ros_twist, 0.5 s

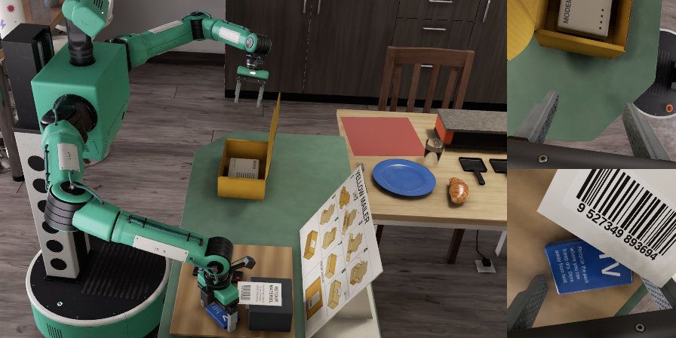R 587 -638 24, 1 0 -100, 74 -68 1, 98. L 565 214 183, -11 -41 -91, -99 -1 12, 70. Base. Camera 731 -1631 1208, -6 81 -58, 99 10 4

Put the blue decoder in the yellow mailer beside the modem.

right_twist: {linear: {x: 0.002, y: 0.001, z: 0.001}, angular: {x: 0.00, y: 0.00, z: 0.00}}
right_gripper: {position: 0.084}
left_twist: {linear: {x: 0.000, y: 0.000, z: 0.000}, angular: {x: 0.00, y: 0.00, z: 0.00}}
left_gripper: {position: 0.070}
cmd_vel: {linear: {x: 0.000, y: 0.000}, angular: {z: 0.000}}
